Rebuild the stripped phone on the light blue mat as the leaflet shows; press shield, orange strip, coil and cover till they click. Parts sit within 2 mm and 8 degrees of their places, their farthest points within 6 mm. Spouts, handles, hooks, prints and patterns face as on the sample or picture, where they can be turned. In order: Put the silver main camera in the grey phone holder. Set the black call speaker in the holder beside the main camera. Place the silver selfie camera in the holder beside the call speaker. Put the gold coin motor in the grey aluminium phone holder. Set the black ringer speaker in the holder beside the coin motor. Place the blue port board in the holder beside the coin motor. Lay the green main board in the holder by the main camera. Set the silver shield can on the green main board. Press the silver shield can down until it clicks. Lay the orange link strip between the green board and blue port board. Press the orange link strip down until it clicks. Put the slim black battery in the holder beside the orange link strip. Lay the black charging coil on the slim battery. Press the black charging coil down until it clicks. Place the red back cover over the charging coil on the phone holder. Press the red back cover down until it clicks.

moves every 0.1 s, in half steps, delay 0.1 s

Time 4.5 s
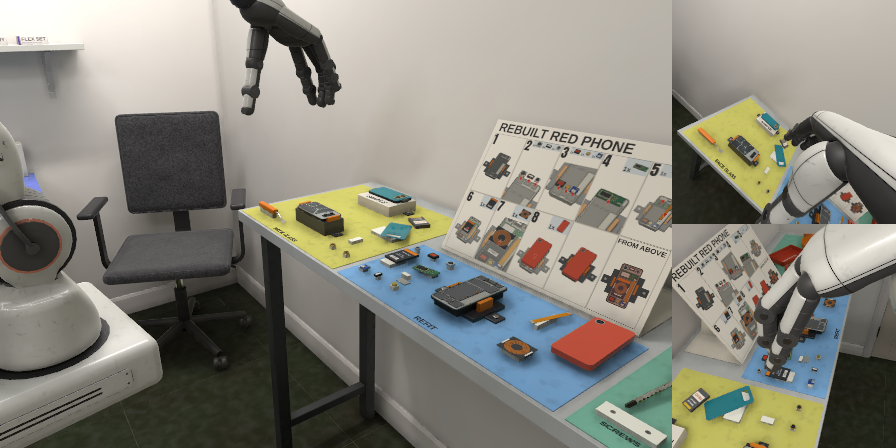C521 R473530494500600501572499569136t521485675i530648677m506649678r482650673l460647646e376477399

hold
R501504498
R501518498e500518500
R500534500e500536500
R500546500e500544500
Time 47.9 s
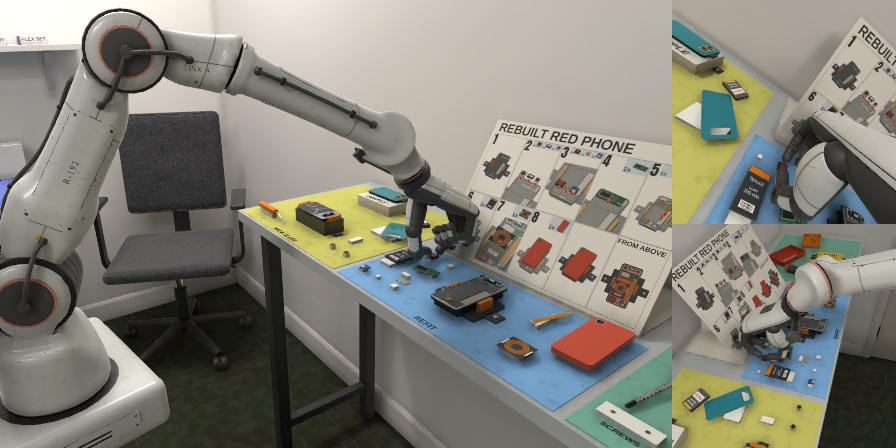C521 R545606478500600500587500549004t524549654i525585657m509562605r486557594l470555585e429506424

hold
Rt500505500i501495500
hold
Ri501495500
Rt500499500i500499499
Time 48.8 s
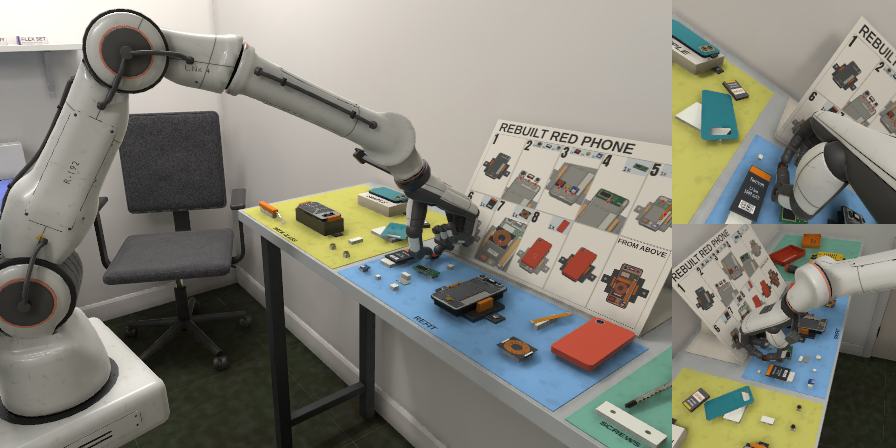C521 R545606479500600500587500549000t524551655i526581657m509561602r486557591l470555582e429506424

Rm500500495r500500496l501501496
Rr500501496
Rm500501496r500501497l500501497
R499494497
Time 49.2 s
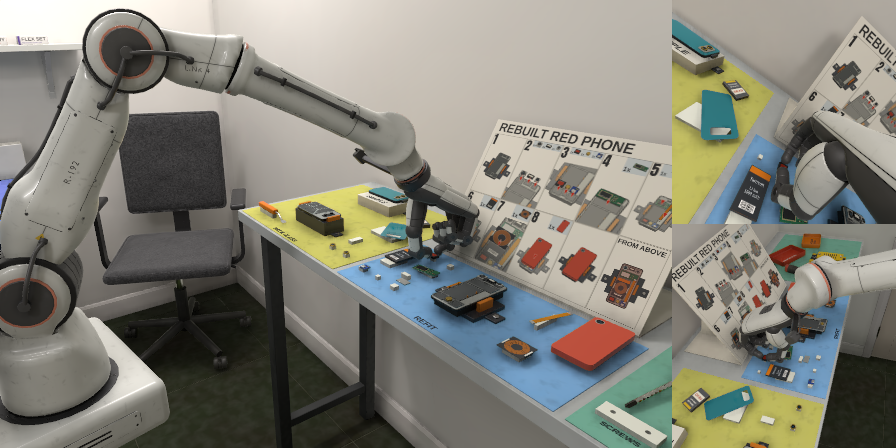C521 R545606479500600500587500549000t525551654i526581657m509561597r486557586l470556578e429506424

R499486497m500501498r499502498
R497472495
R497458491
R494456466
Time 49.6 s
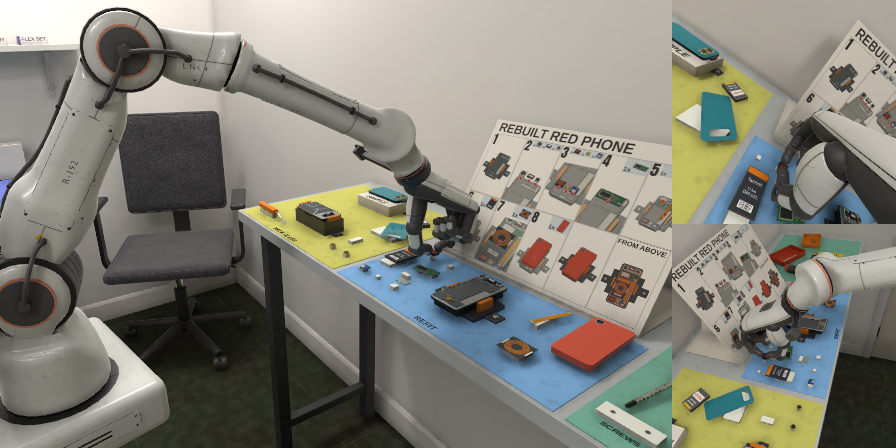C521 R545602478500600500587500549000t525551654i526581657m509562594r486559584l469557576e427504423

R492468428
R489484399
R486492390
R486498392
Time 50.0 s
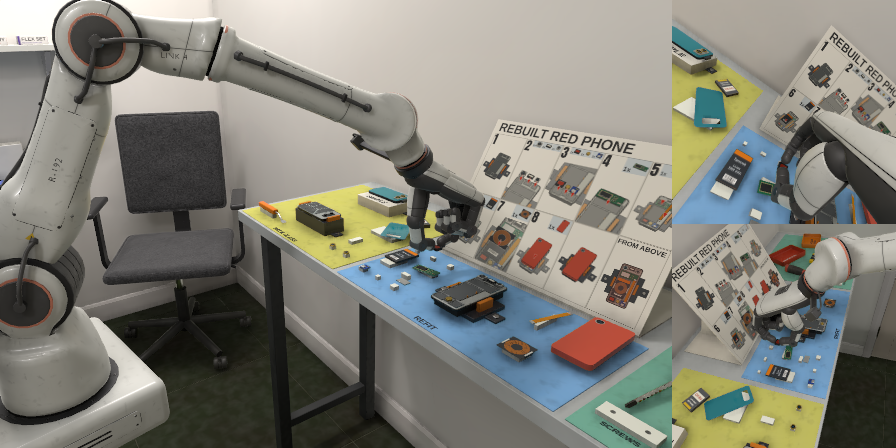C521 R544596461500600500587499549000t525551654i526581657m509562594r486559584l469557576e421501416

R485500394
R486500396
R489500408
R490506429
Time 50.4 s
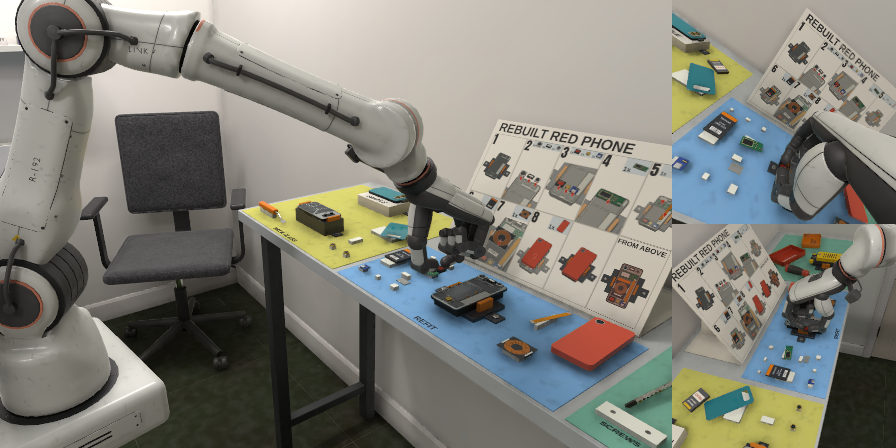C521 R541597437500600501587499549000t525551654i526581657m509562594r486559584l469557576e417499411

R494512456
R496514480
R497512495
R498506499
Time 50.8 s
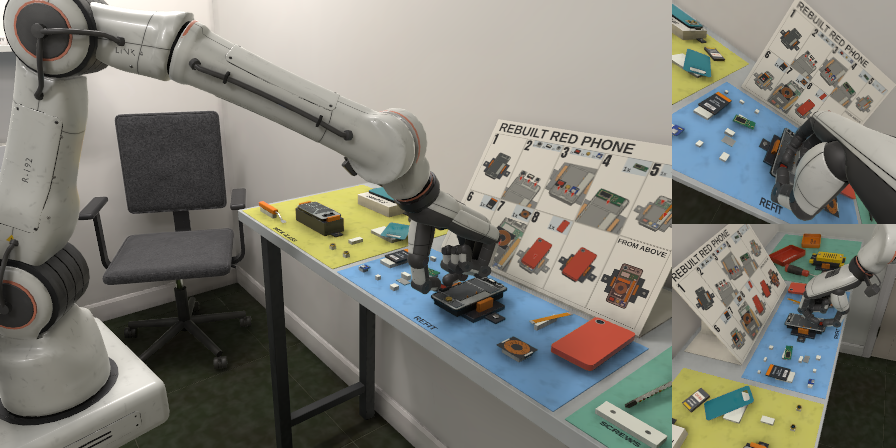C521 R540599431500600500587500550000t525551654i526581657m509562594r486559584l469557576e417499409

R498502499
hold
hold
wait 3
R499504502500498500500
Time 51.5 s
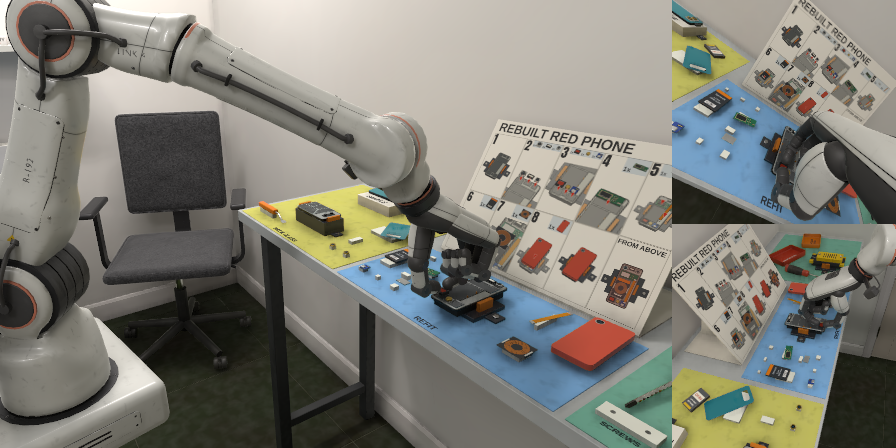C521 R540600430500600500587500549000t525551654i526581657m509562594r486559584l469557576e418499409

R499508502500496500500
R499506502500496500500
hold
R498500499t499503499
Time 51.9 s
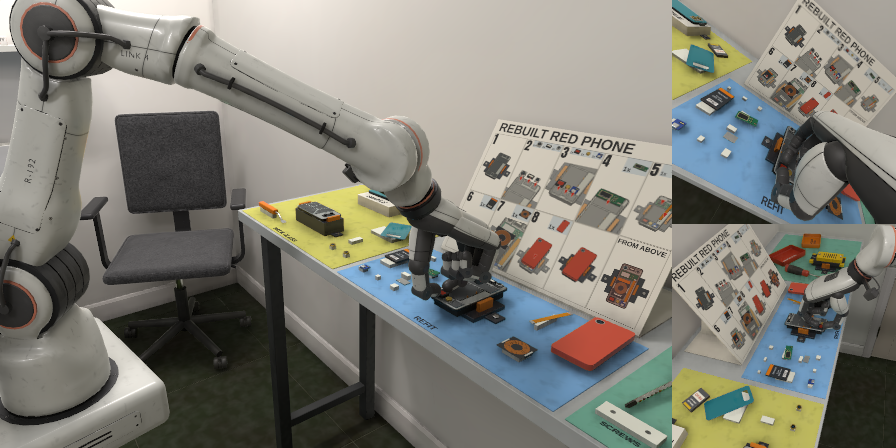C521 R540601431500600500586500551000t525551654i526581657m509562594r486559584l469557576e419500409

hold
hold
hold
hold
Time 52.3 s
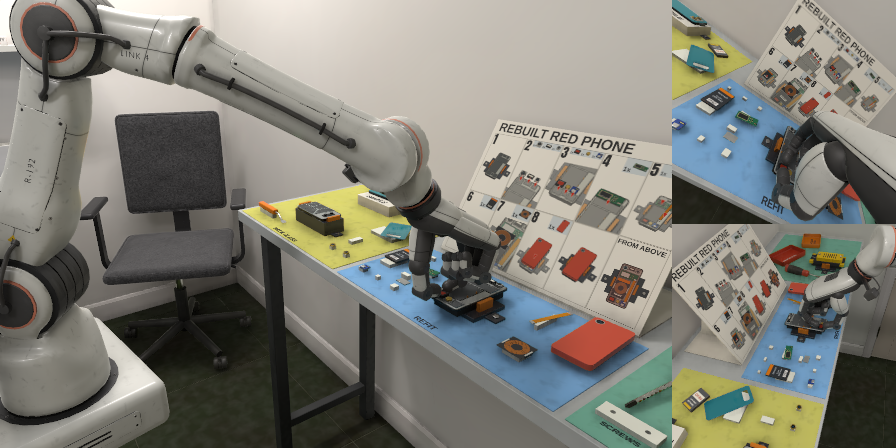C521 R540601431500600500586500551000t524551655i526581657m509562594r486559584l469557576e419500409

Rt500502499i500498499
Rt500499500i500499500
Ri500501500
Rt500498500i500502500
Rt500498500i500503500
Rt500499500
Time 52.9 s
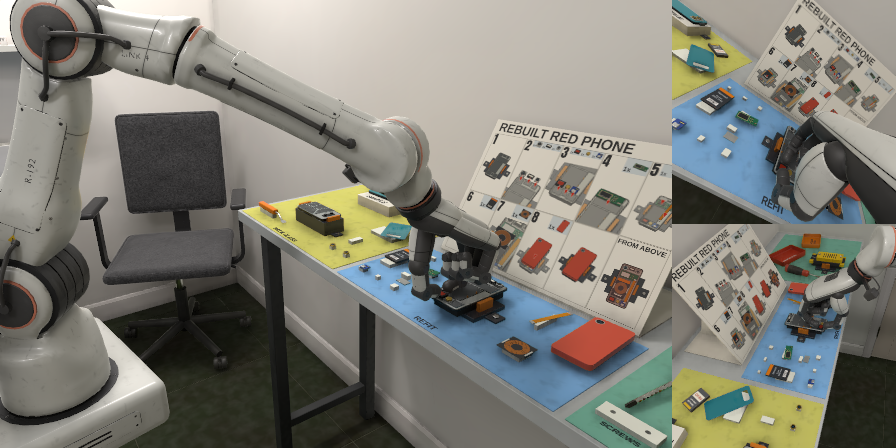C521 R540601431500600500586500551003t524549655i526584657m509562594r486559584l469557576e419500409

Ri499502500m500500503r500500503l500499502
Rm500499507r500501504
Rt501500500m500500504r500501505l500499502
Rm500500503r500500503l501500502
Rm500500503r500500503l501500502
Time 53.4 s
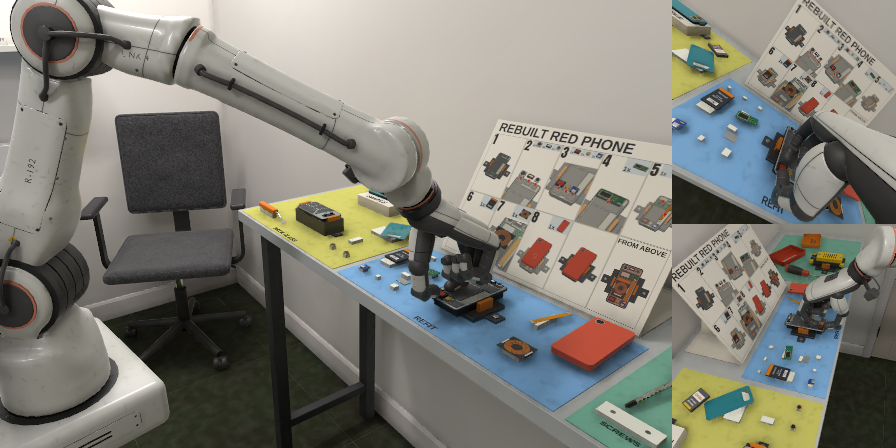C521 R540601431500600500586500551004t524549655i525585657m509562599r486560589l469556579e419500409

Ri500499499m500500503r500499502l501500502
Rm500500503r500499502l500500502
R498494499m500500503r500499502l500500502
R498488499m500500503r500499502l500500503
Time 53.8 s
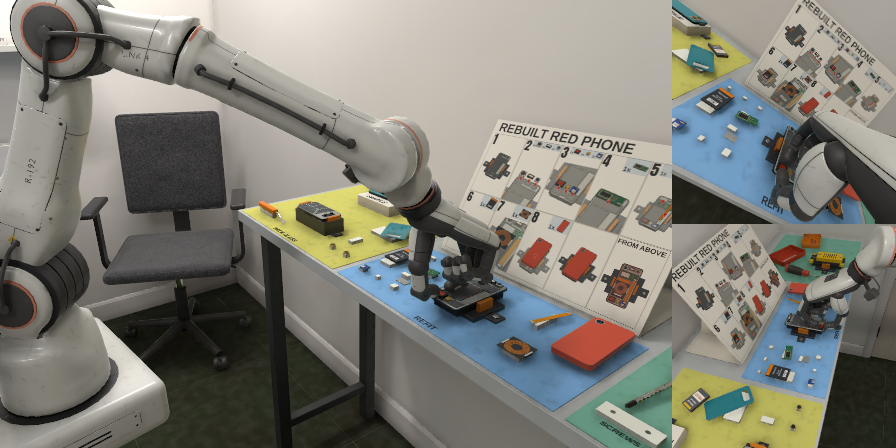C521 R540601431500600500586500551004t524548655i525585656m509561602r486559591l469556581e419500409

R494482506m500501503
R483478520500498500500r500499501l501500502
R468482538500496500500r500499501
R451488559501494498500
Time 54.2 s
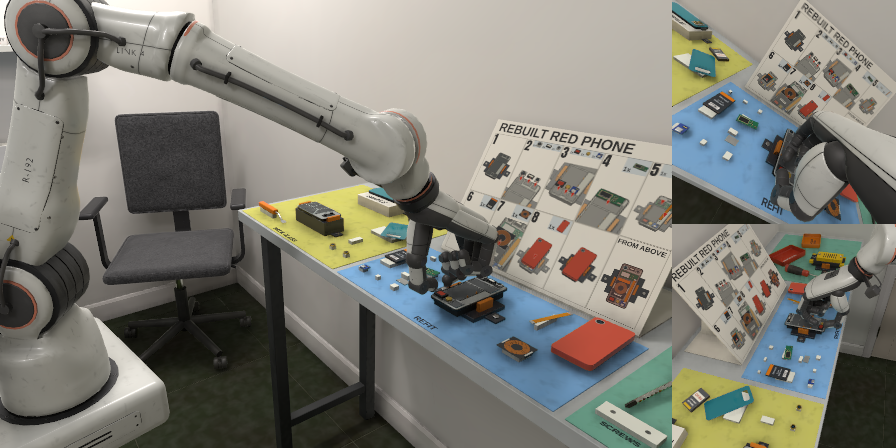C521 R537597435500600500585500553004t524548655i525585656m509562605r486558594l470556584e415498410

R439496575500494500500
R435496580500494500500
R435498580500494500500
R436498578500494500500
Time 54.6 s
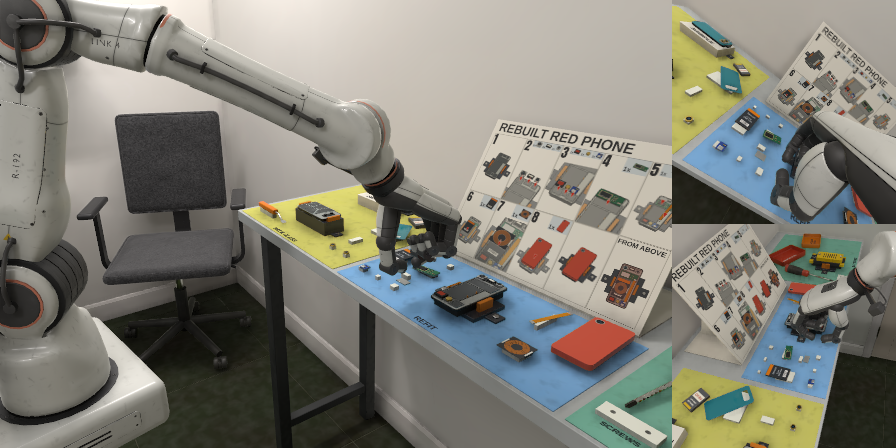C521 R524597451501600500583499556004t524548655i525585656m509562605r486557594l470556584e404496412

R440500573501494503500
R450504561501492503500
R465512541
R482518521502496501500
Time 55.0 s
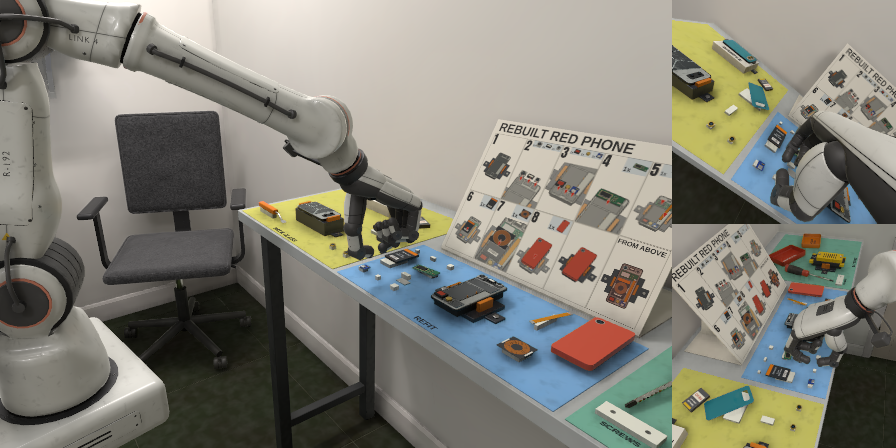C521 R514598464501600499580500560004t524548655i525585656m509562605r486557594l470556584e398495413

R493518508
R498512499
R499506497
hold
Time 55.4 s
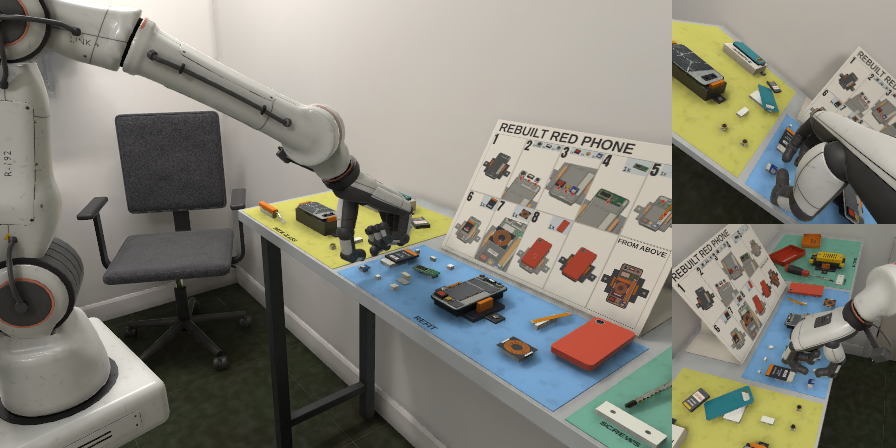C521 R512601466500600500579500561004t524548655i525585656m509562605r486557594l470556584e399495413

R500500500
hold
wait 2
R494508504
R491518508
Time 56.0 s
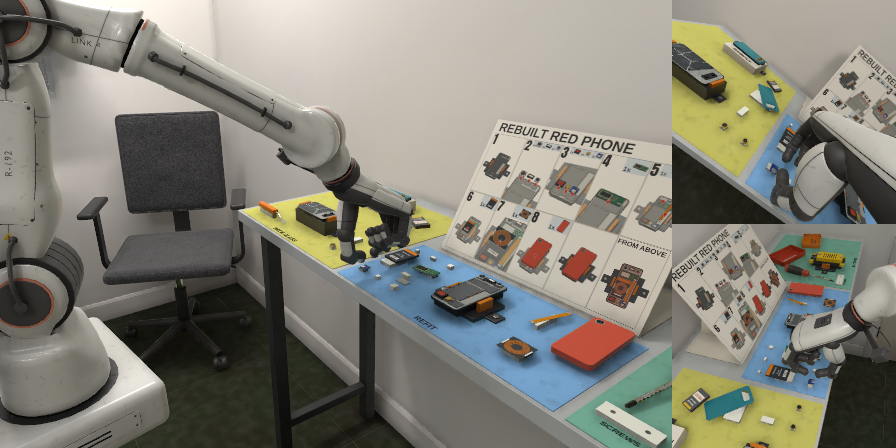C521 R512602466500600500580500561004t524548655i525585656m509562605r486557594l470556584e399495413

R491520508
R494514504
R499510502
R500506500
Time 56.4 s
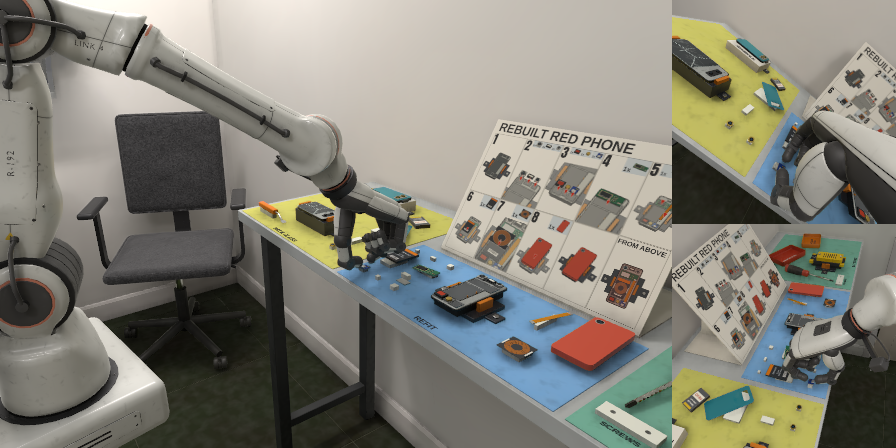C521 R511606467500600500580500561004t524548655i525585656m509562605r486557594l470556584e401495414

R498502499
hold
hold
Rt500503500i500498500
Rt500505500i501495500
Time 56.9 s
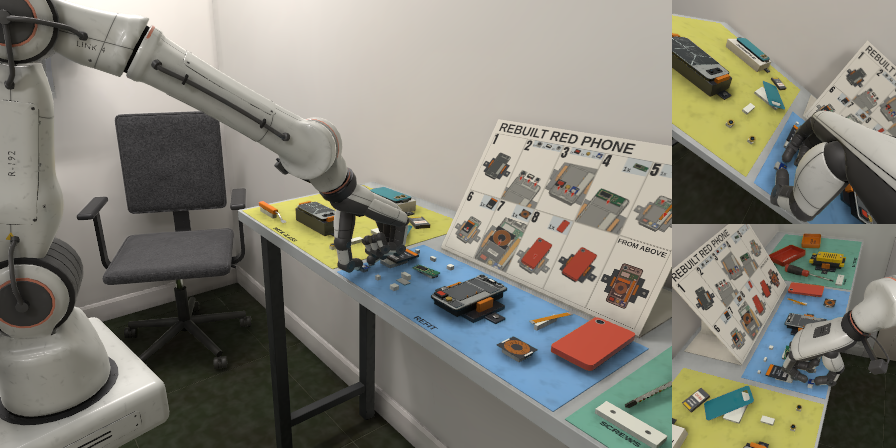C521 R511606467500600500580500561003t524549655i525585656m509562605r486557594l470556584e401495414

hold
Rt500504500i501495500
Rt500500499i500499499m500500499
Rt500502498i500497498m500500496r500500496l500500497
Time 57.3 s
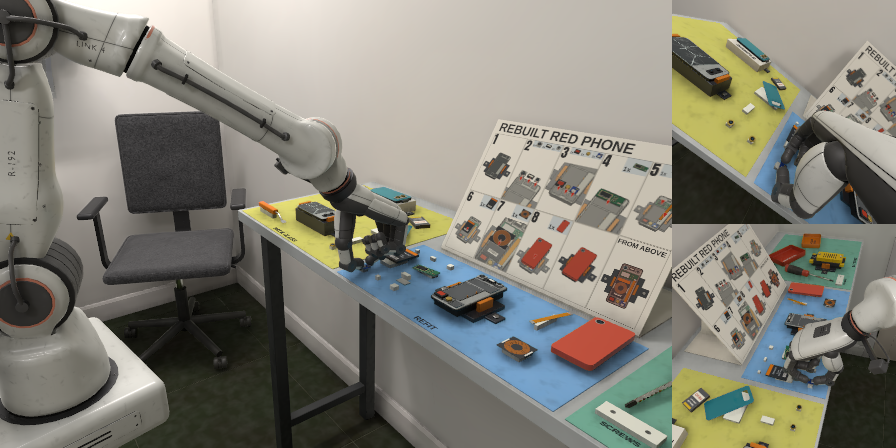C521 R511606467500600500580500561000t524552655i526582658m509562605r486557594l470556584e401495414

Rm500499495l501500496
Rt500504498i500496498m500500495r500500496
Rm500500495r500500496l501501496
Rm500500496r500500496
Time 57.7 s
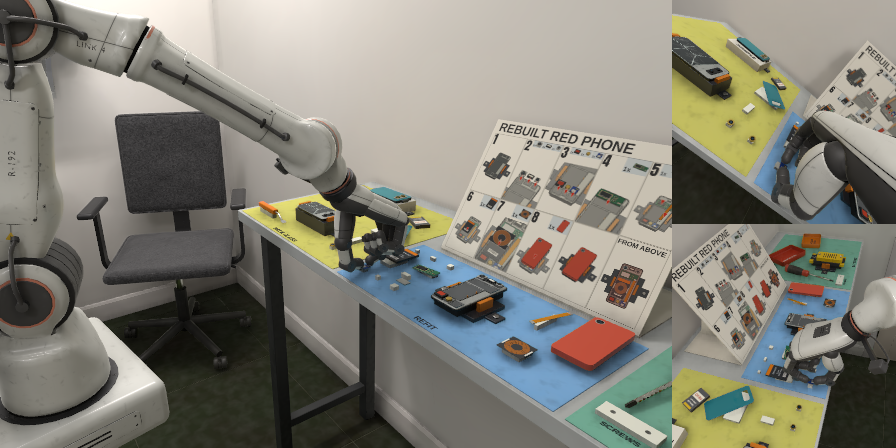C521 R511606467500600500580500561000t524551655i526582657m509562598r486557588l470557579e401495414

Rt501504499m500500496r500501496l500501497
hold
R500492500
R501484498m500501498r500502498l500500499
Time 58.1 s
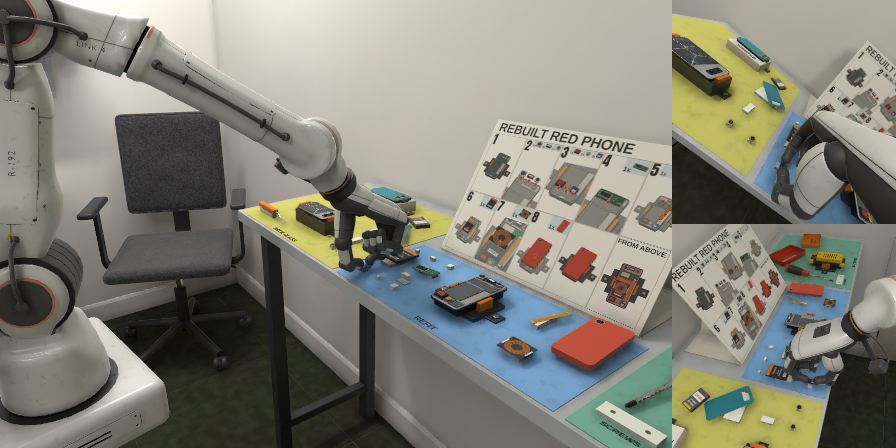C521 R511605467500600500579500561000t525551655i526582657m509562595r486558585l470557577e401495414

R501468496
R506456489
R527458465500502500500
R548472438
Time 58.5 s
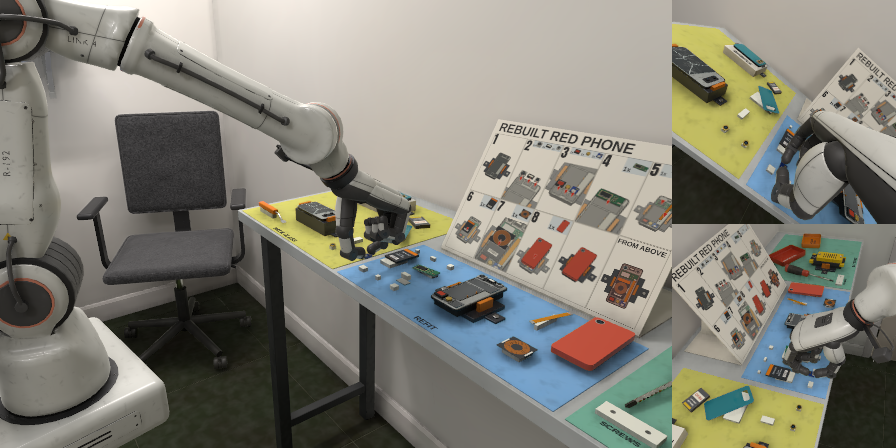C521 R513598464501600500580499560000t525551655i526582657m510563594r486559584l469557576e399495413

R560486423500502500500
R564496416500504500500
R564502416
R563500418498504499500
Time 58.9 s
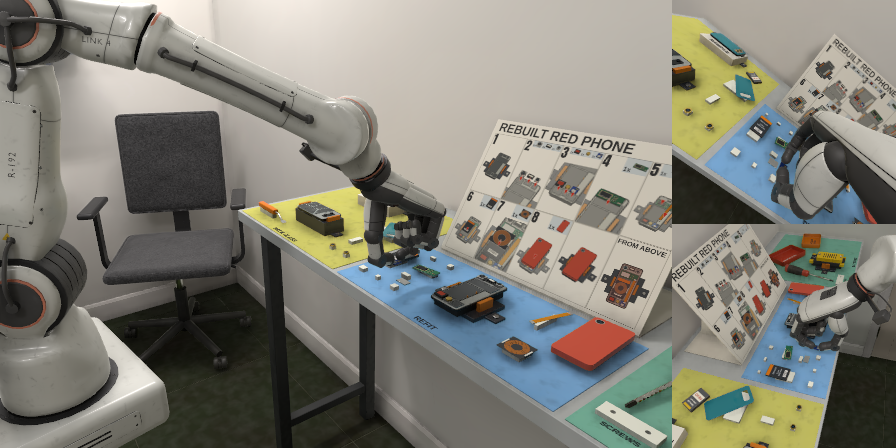C521 R527597447500600501581500559000t525551655i526582657m510563594r486559584l469557576e408497412

R561500417
R561500419499504497500
R553502429
R545504441499504497500
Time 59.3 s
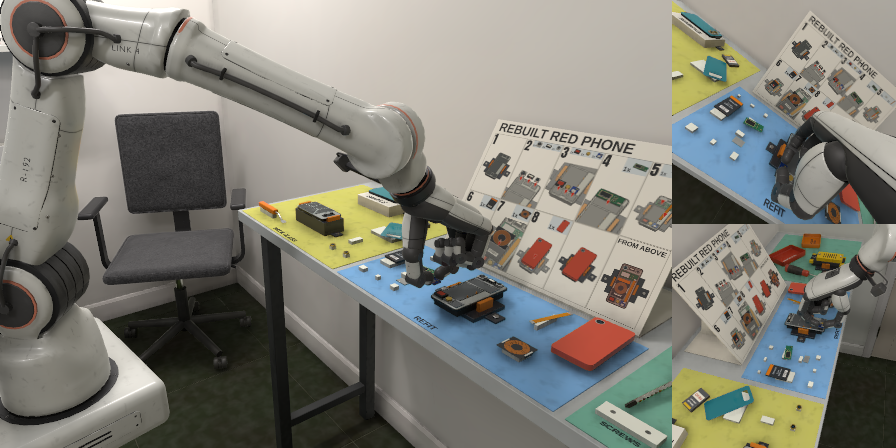C521 R540597430500600500582500557000t525551655i526582657m510563594r486559584l469557576e418500409

R528510461
R513512479
R504512495
R500508500500502500500
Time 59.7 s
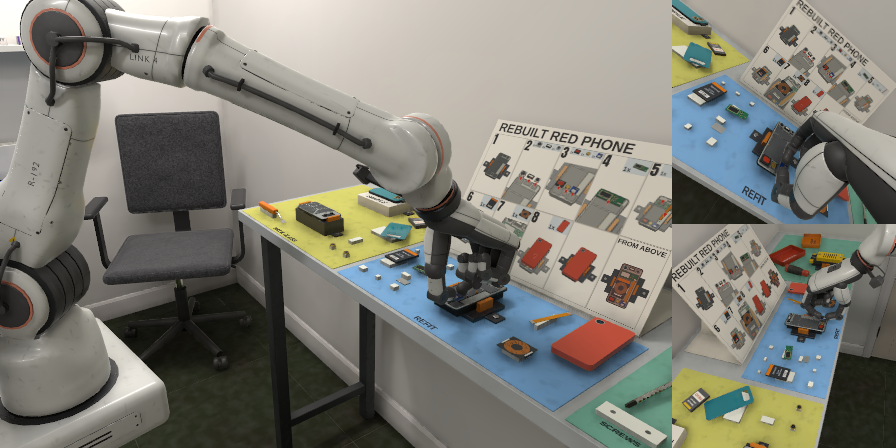C521 R545600424501600500583500556000t525551655i526582657m510563594r486559584l469557576e423501407

R497504501500502500500
hold
hold
hold
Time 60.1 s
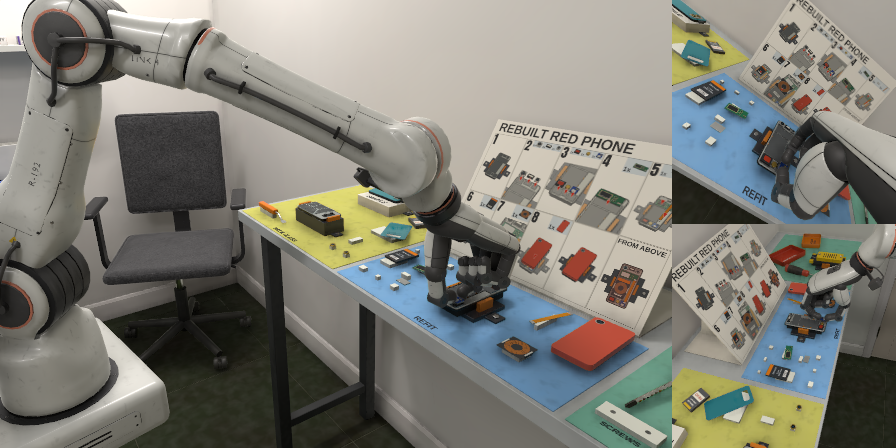C521 R545600424501600500583500555000t525551655i526582657m510563594r486559584l469557576e423502407

hold
hold
hold
R497498501
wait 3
R498504499500492500500
R498508499500484500500
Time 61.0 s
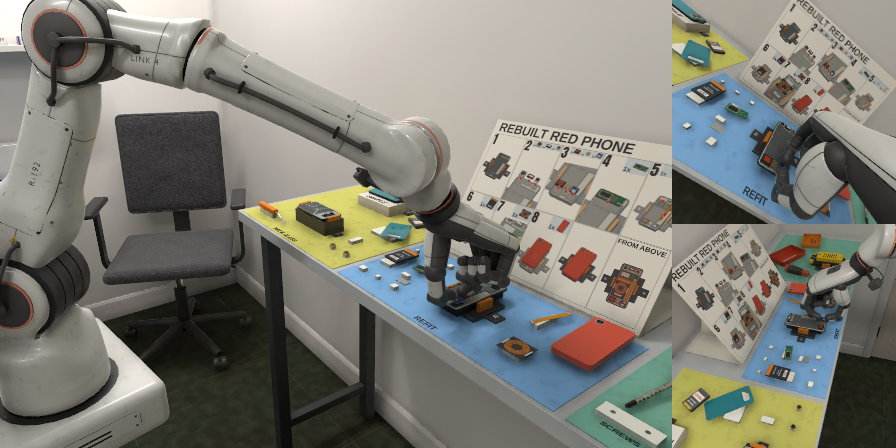C521 R544601424501600500582500557000t525551655i526582657m510563594r486559584l469557576e423502407

R498506499500488500500
hold
hold
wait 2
R498498499i501497499
